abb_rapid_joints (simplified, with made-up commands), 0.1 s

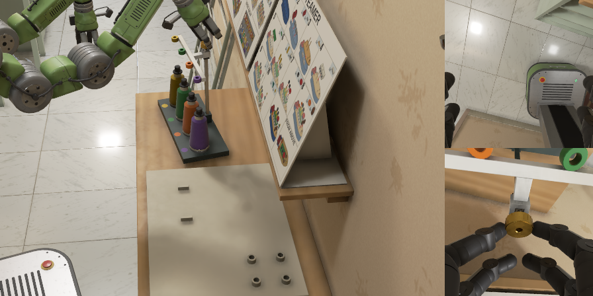R joints -14 39 39 58 47 -136 -33, 707 -63 306, 50 5 -87, -9 100 1, 23, tips 18 -19 147, 18 20 147, -18 11 144, -18 -10 144. L joints 18 -33 95 55 72 -161 144, 427 310 127, 0 0 -100, 0 -100 0, 126, tips 18 74 147, 18 -74 147, -18 -74 147, -18 74 147. Torso joints 733. Base. Camera 123 -1537 1144, 31 73 -61, 92 -38 1
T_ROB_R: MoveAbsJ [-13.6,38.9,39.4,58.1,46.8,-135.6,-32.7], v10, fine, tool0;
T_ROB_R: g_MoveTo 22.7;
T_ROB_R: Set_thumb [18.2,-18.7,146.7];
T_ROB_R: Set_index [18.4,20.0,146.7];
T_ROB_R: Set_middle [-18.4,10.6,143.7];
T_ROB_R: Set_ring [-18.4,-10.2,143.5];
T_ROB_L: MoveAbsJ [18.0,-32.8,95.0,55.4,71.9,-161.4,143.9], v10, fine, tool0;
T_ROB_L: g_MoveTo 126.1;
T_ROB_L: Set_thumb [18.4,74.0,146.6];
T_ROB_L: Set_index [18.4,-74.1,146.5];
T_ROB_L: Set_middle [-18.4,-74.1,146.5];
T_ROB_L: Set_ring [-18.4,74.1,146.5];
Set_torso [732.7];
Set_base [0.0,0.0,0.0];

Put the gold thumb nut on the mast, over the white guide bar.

T_ROB_R: MoveAbsJ [-13.6,38.4,39.3,58.5,46.5,-135.2,-33.0], v20, fine, tool0;
T_ROB_R: g_MoveTo 7.8;
T_ROB_R: Set_thumb [18.2,-11.6,144.6];
T_ROB_R: Set_index [20.4,10.9,143.7];
T_ROB_R: Set_middle [-18.4,11.0,143.8];
T_ROB_R: Set_ring [-18.4,-10.5,143.6];
Set_base [-0.1,-0.1,0.0];
